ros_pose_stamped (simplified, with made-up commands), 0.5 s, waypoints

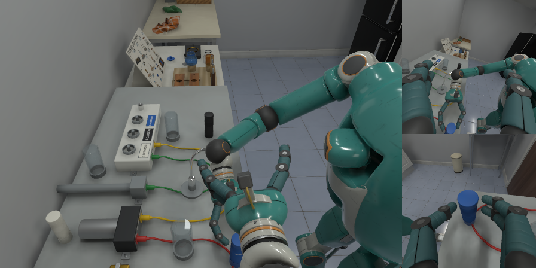R 427 116 901, -16 85 -50, 98 19 2, 45, tips 0 -31 145, 12 31 147, -12 31 147. L 437 149 1204, 2 -100 -7, -97 -3 25, 126, tips 0 75 145, 12 -74 147, -12 -74 147. Base. Camera 513 505 1554, 0 -78 -63, -100 2 -2
right_pose: {position: {x: 0.4267, y: 0.1163, z: 0.9005}, orientation: {x: -0.546, y: -0.672, z: -0.324, w: 0.381}}
right_gripper: {position: 0.0446}
right_thumb: {thumb_x: 0.0000, thumb_y: -0.0311, thumb_z: 0.1451}
right_index: {index_x: 0.0115, index_y: 0.0306, index_z: 0.1465}
right_middle: {middle_x: -0.0115, middle_y: 0.0306, middle_z: 0.1465}
left_pose: {position: {x: 0.4370, y: 0.1495, z: 1.2043}, orientation: {x: 0.581, y: -0.443, z: 0.423, w: 0.535}}
left_gripper: {position: 0.1261}
left_thumb: {thumb_x: 0.0000, thumb_y: 0.0751, thumb_z: 0.1454}
left_index: {index_x: 0.0115, index_y: -0.0741, index_z: 0.1465}
left_middle: {middle_x: -0.0115, middle_y: -0.0741, middle_z: 0.1465}
base: {forward: 0.0000, left: 0.0000, turn_left: 0.000}

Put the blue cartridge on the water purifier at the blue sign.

right_pose: {position: {x: 0.4249, y: 0.1261, z: 0.8944}, orientation: {x: -0.552, y: -0.670, z: -0.322, w: 0.378}}
right_gripper: {position: 0.0295}
right_thumb: {thumb_x: 0.0000, thumb_y: -0.0238, thumb_z: 0.1451}
right_index: {index_x: 0.0115, index_y: 0.0216, index_z: 0.1465}
right_middle: {middle_x: -0.0115, middle_y: 0.0216, middle_z: 0.1465}
base: {forward: -0.0001, left: 0.0003, turn_left: 0.000}
